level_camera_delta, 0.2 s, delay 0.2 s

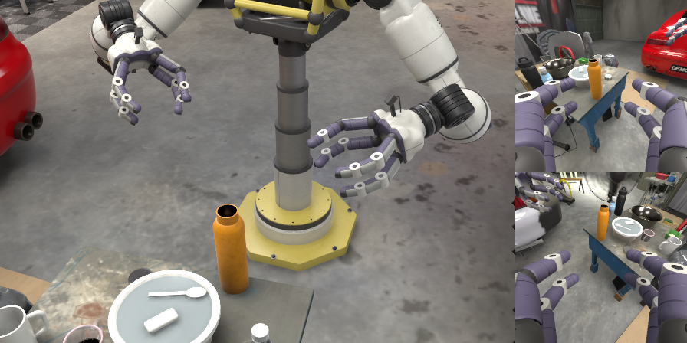R -311 713 1311, 39 53 -75, -85 -11 -52, 120, tips 29 -78 234, 29 67 234, -29 67 234, -29 -67 234. L 148 754 1054, -90 25 -35, -35 6 94, 123, tips 29 80 235, 29 -69 235, -29 -69 235, -29 69 235. Camera 1010, -3 59 81, 100 5 0

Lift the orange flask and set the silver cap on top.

R487537404492514495473t500518500i500488500m500488500r500512500 L433566473496489514477t500484500i500509500m500509500r500491500
